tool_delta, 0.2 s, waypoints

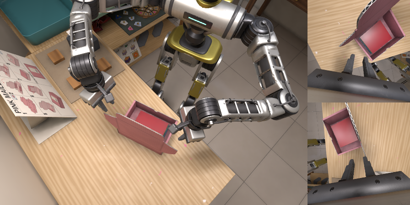R -121 692 317, 20 97 -11, -57 2 -82, 27. L 148 725 225, -19 98 -2, -20 -2 98, 25. Base. Camera 920, 6 90 43, 100 -7 0

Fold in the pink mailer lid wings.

R501520505500498485500 L503493482497500518503 B500500500
